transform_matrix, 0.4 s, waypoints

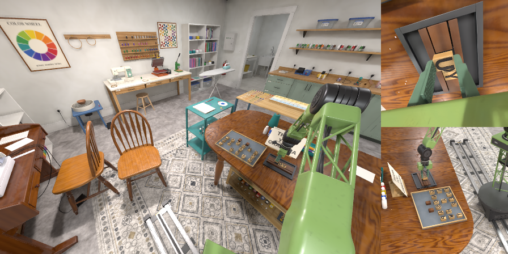R 917 -171 54, 0 0 -100, 92 -38 0, 35. Base. Camera 21 227 879, 75 31 -59, 38 -93 0
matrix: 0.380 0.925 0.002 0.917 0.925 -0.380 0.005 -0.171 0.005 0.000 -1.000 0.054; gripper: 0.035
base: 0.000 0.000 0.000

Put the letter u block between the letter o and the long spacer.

matrix: 0.380 0.925 0.003 0.917 0.925 -0.380 0.000 -0.176 0.001 0.003 -1.000 0.048; gripper: 0.022
